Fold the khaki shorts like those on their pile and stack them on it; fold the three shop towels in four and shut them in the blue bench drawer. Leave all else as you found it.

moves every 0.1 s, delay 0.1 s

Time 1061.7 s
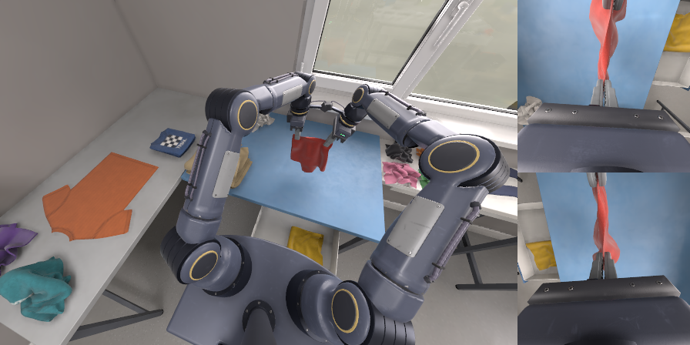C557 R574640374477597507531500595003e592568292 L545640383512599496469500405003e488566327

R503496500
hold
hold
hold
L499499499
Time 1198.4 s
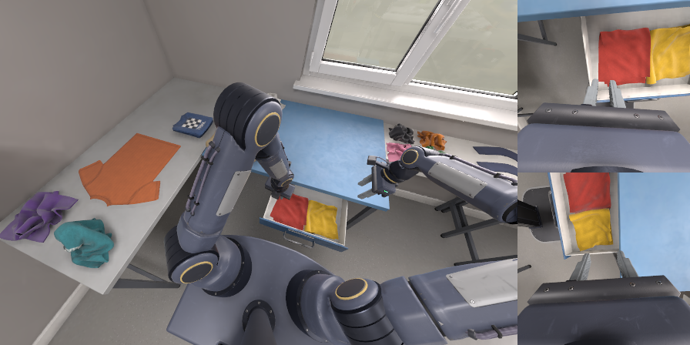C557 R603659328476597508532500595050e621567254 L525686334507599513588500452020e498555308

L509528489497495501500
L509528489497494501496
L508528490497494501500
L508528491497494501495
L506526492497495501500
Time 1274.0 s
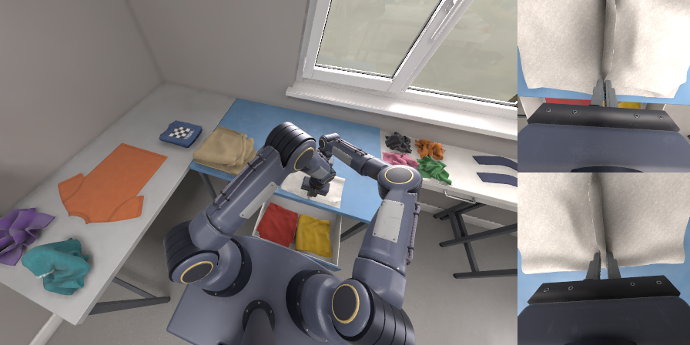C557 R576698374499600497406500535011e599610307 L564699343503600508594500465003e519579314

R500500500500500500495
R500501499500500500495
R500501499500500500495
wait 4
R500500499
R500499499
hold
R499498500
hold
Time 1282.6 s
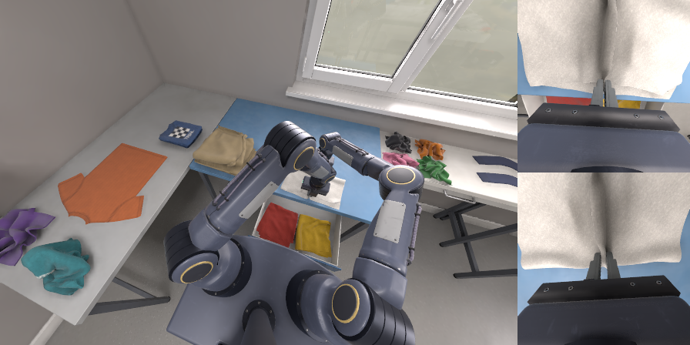C557 R576697374498600497406499535010e600610306 L564697343503600508594500465003e518578313

R499494500 L499494499
R498494500 L499494499
R498493499 L499494499
R499493499 L499494499
R499492499 L499493499
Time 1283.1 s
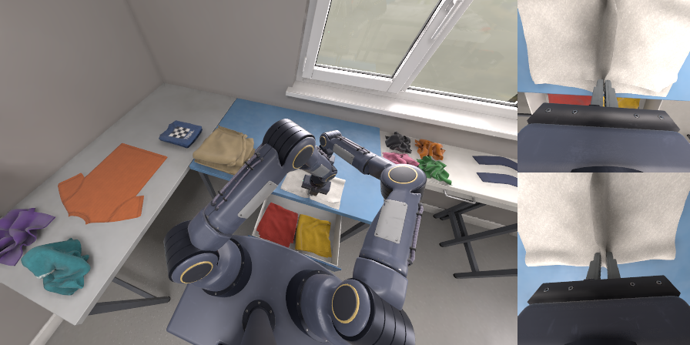C557 R576694374498600497406499535010e600608306 L564694343503600508594500465003e517576312

R499492499 L499492500
R498491499 L499492500
R498492500 L499492499
R498495500
hold
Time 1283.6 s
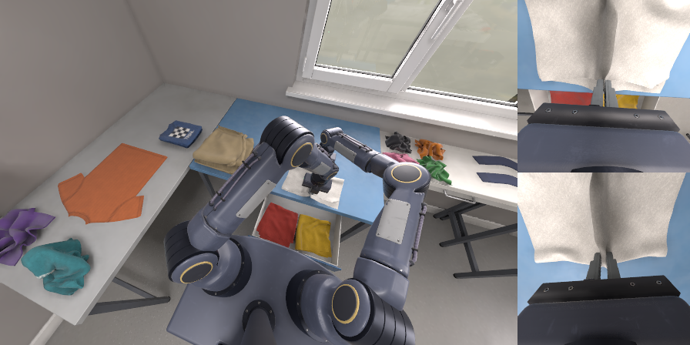C557 R575690374498600497406500535010e600606306 L564691343503600508594500465003e516574312

R499499499
hold
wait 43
R499494499 L499494499
R499489499500499500500 L499489499500499500500
R498486500 L499486499
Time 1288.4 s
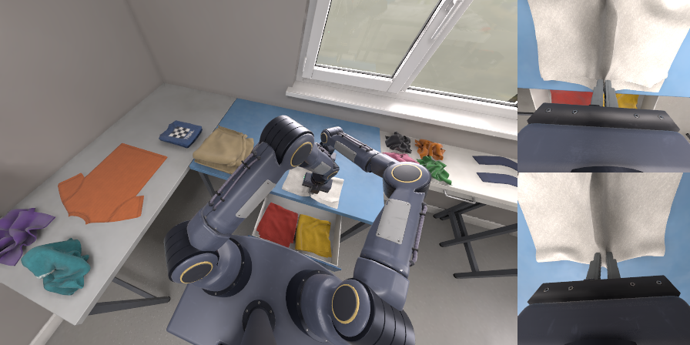C557 R575689374498600497406499535010e600605305 L564689343503600508594500465003e515572311

R498486500500499500500 L499486500500499500500
R498487500500499499500 L499486500500499500500
R498486500500498499500 L499486500500499500500
R498485499 L498486499500499500500
R498486499 L498486499
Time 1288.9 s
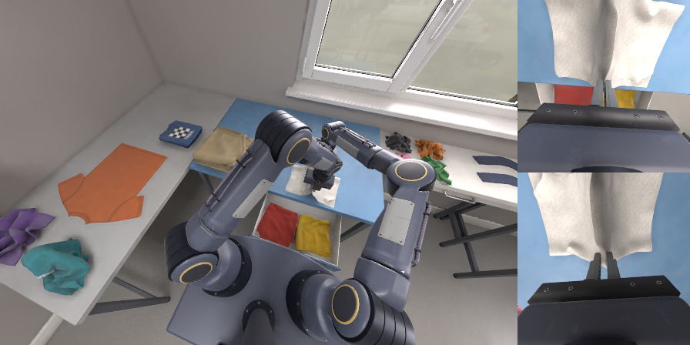C557 R575681375499600497405500532010e599601305 L564682343503600508595500467003e513568310

R497486500 L498485500
R497485500 L498485500500499500500
R498484500500499500500 L498485500
R498484500 L498485500
R497484500 L498484500
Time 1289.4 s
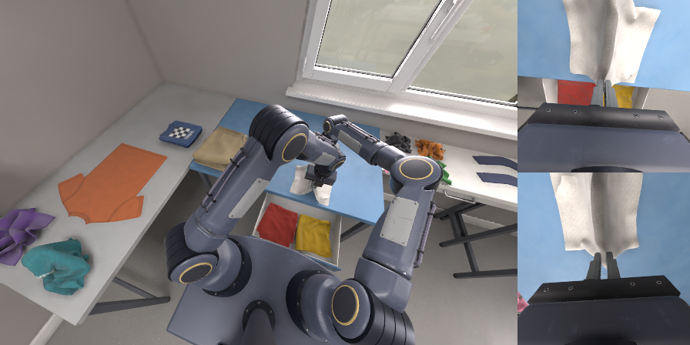C557 R574675375499600497405500532010e599597304 L563675343503600508595500469003e510565309

R497484500e499498500 L497483499
R497484499 L496483499
R496484499 L496484500
R495483500 L496484500
R496482500 L496482500
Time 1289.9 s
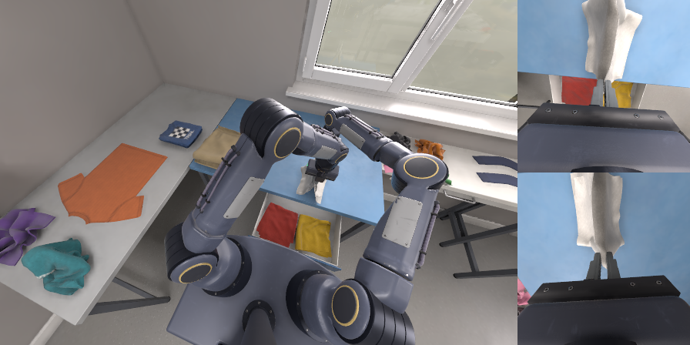C557 R572666375499600497405500531010e597594304 L562666343503600508595500469003e506559307

R496482500 L495482500
R495482500 L495482500
R494482500 L495482500
R495482500 L495482500
R497489500 L496489499
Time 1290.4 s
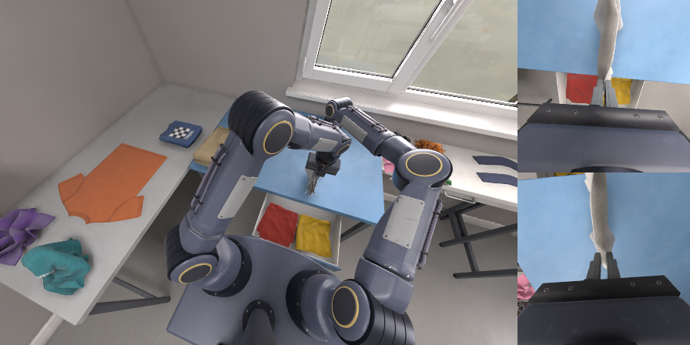C557 R570656376499600497405500531010e595589303 L560657344503600508595500468003e501555305

R498495499 L498496499
hold
hold
hold
hold
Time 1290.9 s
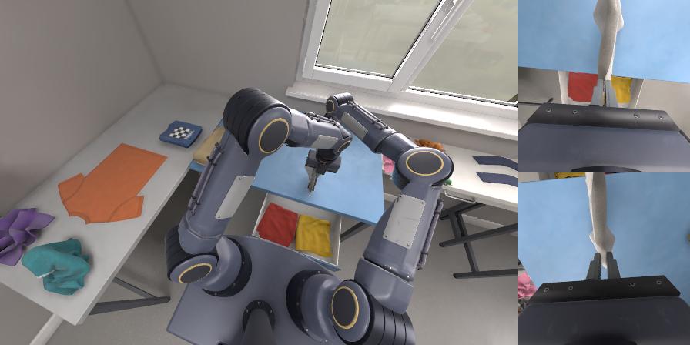C557 R570654376499600497405500531010e595589303 L559655344503600508595500468003e500554305

hold
hold
hold
hold
hold
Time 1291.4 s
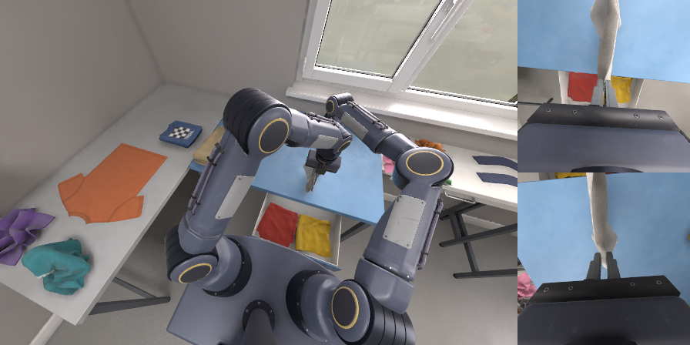C557 R570655376499600497405500531010e595589303 L559655344503600508595500469003e500554305

hold
hold
hold
hold
hold
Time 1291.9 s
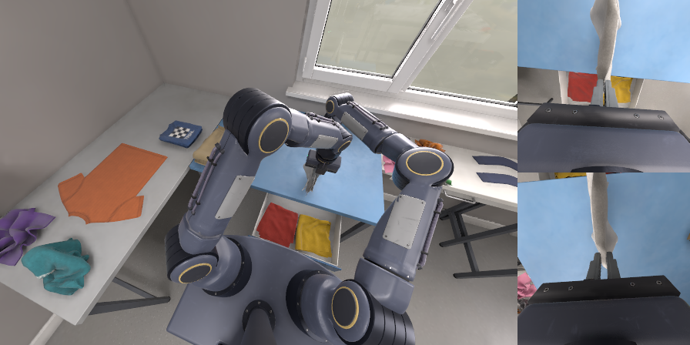C557 R570655376499600497405500531010e595589303 L559655344503600508595500469003e500554305

B499500500
B492502500
B478507499
R498498497 B464512498
B457514498
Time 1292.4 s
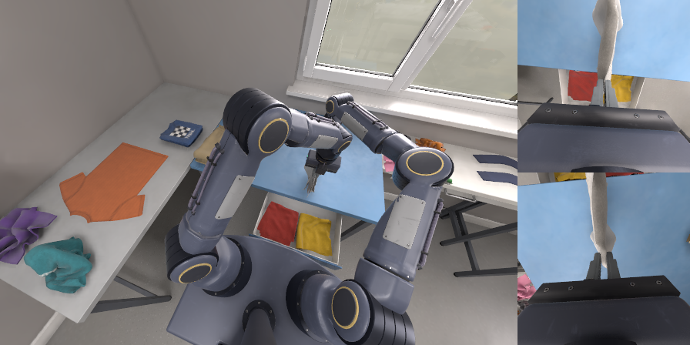C557 R569655375499600496405500531010e593588300 L559655343502600508595500469003e498554301

B459513499
B469510499
B485505499
hold
hold
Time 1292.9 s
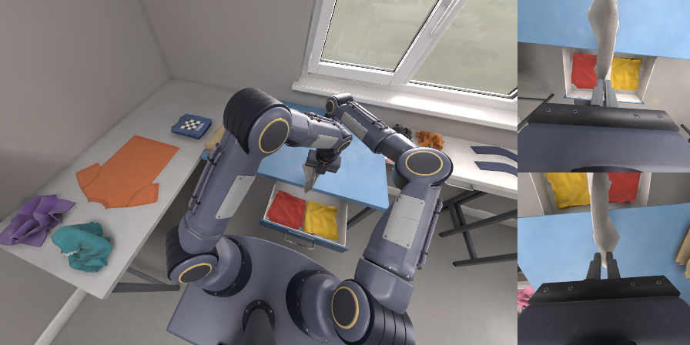C557 R571654377499600497405500531010e596589305 L560655345503600508595500468003e501555306

hold
hold
hold
hold
hold
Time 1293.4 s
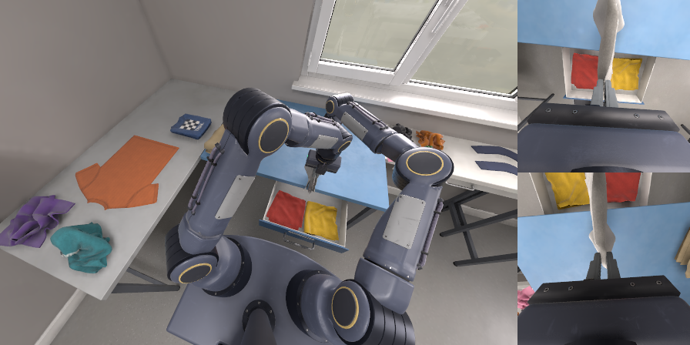C557 R570655376499600497405500531010e595589303 L559655344503600508595500469003e501554305

hold
hold
hold
hold
hold
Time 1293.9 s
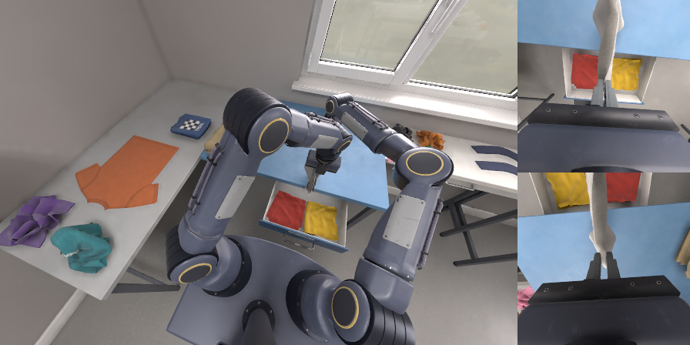C557 R570655376499600497405500531010e595589303 L559655344503600508595500469003e500554305

hold
hold
hold
hold
hold
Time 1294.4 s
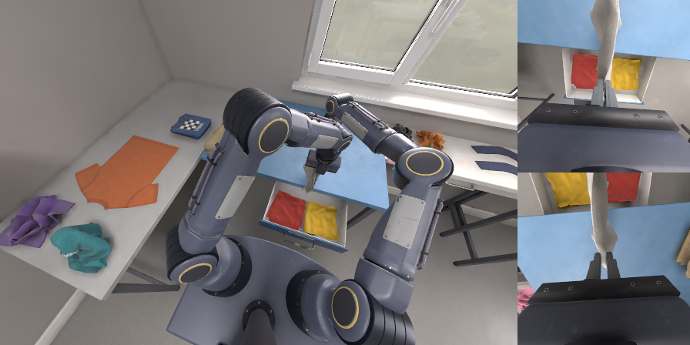C557 R570655376499600497405500531010e595589303 L559655344503600508595500469003e500554305

hold
hold
hold
hold
hold
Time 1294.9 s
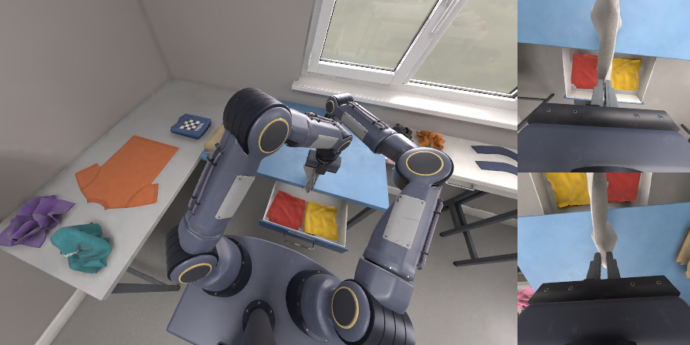C557 R570655376499600497405500531010e595589303 L559655344503600508595500469003e500554305

hold
hold
hold
hold
hold
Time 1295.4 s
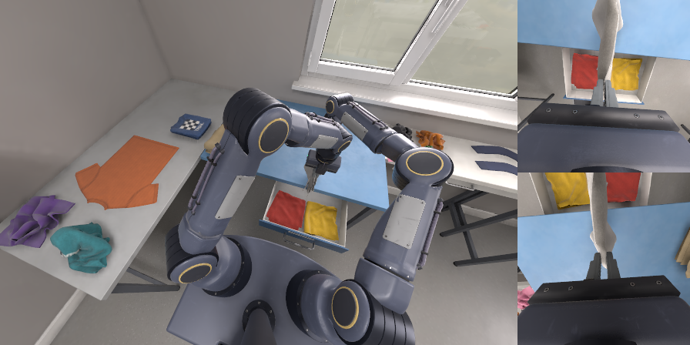C557 R570655376499600497405500531010e595589303 L559655344503600508595500469003e500554305

hold
hold
R485499494 L485499494
R471499489 L471500489
R464499486 L465499487
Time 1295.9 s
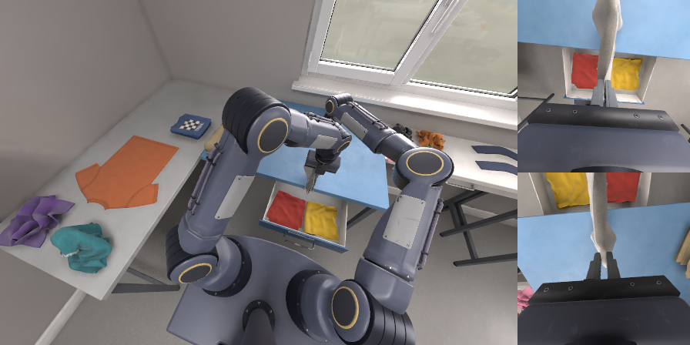C557 R566655374499600497405500531010e594587303 L555655342503600508595500469003e496551303

R466500487 L466500488
R467500489 L467501489
R468501490 L468501489
R469501490 L470501490
R470501490 L470501490
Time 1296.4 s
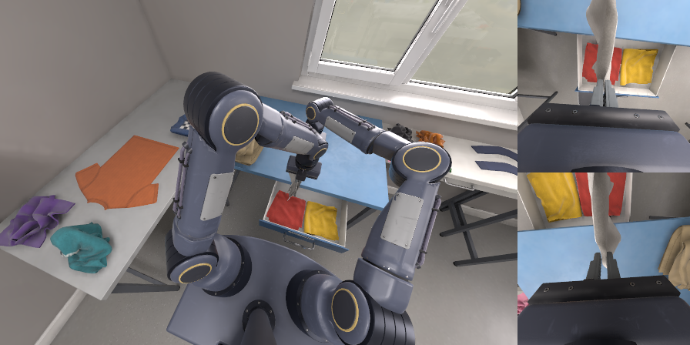C557 R549655369499600497405500531010e589584305 L538655336503600508595500469003e485545300

R472501491 L471502491
R473502492e490503506 L473502492
R474502492 L474502493
R474502493 L475502493
R474503494 L475503494500499501500
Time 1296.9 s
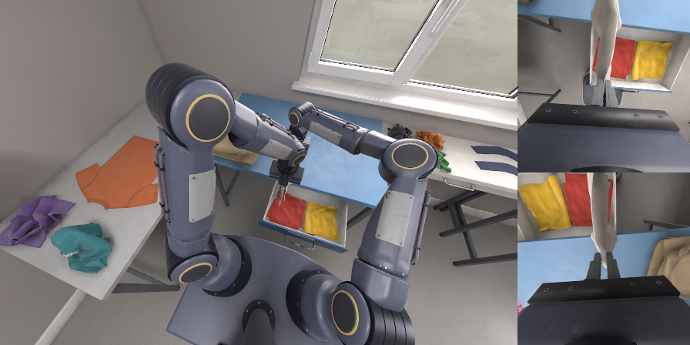C557 R536657365499600497405500531010e585585307 L525657333503600508595500469003e478542298

R476504495 L476504495
R477506496 L476506496
R476509497 L475510496
R475515497 L475514497
R475519497 L475519498
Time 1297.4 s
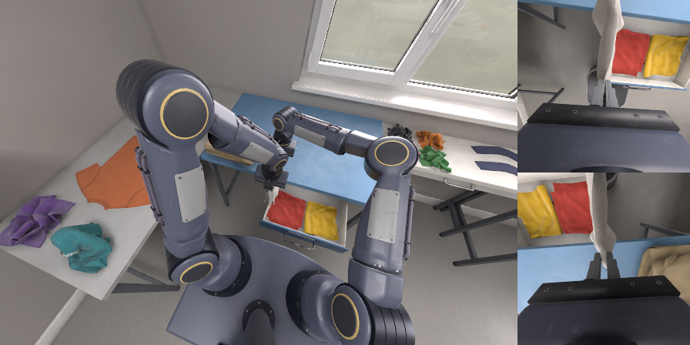C557 R522660363499600497405500531010e577586310 L512660331502600508595500469003e471540297

R477521498 L477521498
R480522498 L480522498
R485521498 L485521498
R491519498e495515505 L490519498
R496515499 L496515499
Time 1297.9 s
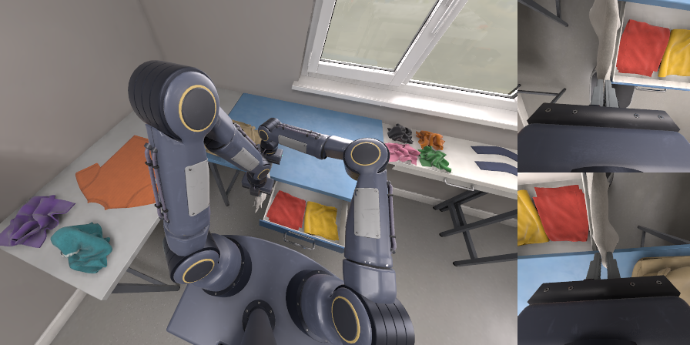C557 R511672362499600497405500531010e568594315 L500673330502600508595500469003e475544304

R499513499 L500513499
R501512499 L500512499
R501511499 L500511499
R500510499 L500510499
R500509499 L500509499
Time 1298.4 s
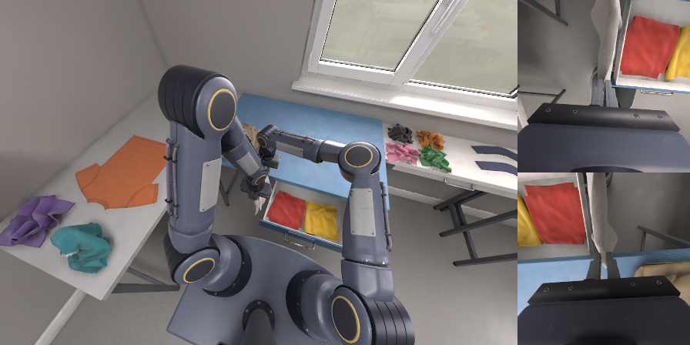C557 R510679362499600497405500531010e567597316 L500680330502600508595500469003e481547308

L500505499
R501501499
hold
R500499499
hold
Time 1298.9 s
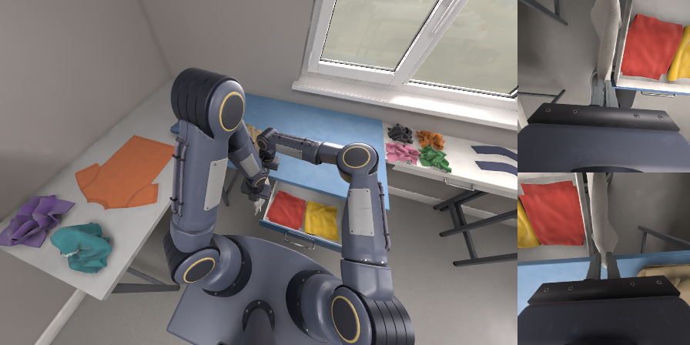C557 R510682362499600497405500531010e567598316 L499682330502600508595500469003e482548309

hold
L501499499
hold
hold
hold
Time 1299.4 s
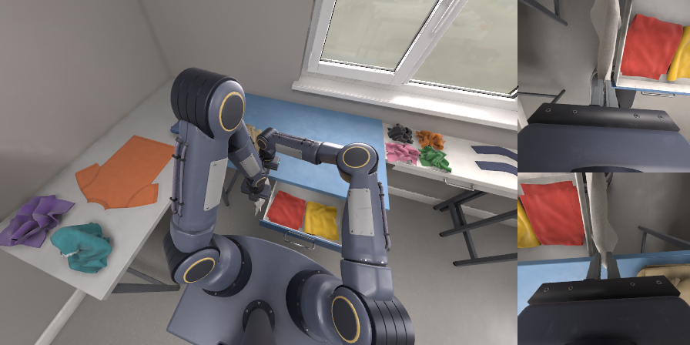C557 R510681362499600497405500531010e567598316 L500682330502600508595500469003e482548309

hold
R507499496501500502500 L507500496501500501500
R514499494501500504500 L514500494502500503500
R518499493501500505500 L518499493502500505500
R518499494501500505500 L518499493501499505500
